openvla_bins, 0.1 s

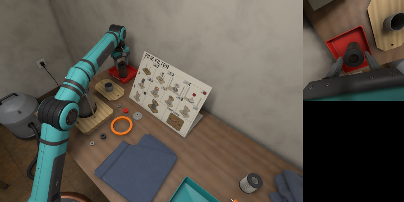R -195 -239 1165, -1 65 76, -77 48 -42, 66. Base. Camera 1654, 1 -65 -76

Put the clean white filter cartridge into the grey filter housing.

128 125 124 128 128 128 154 128 128 128
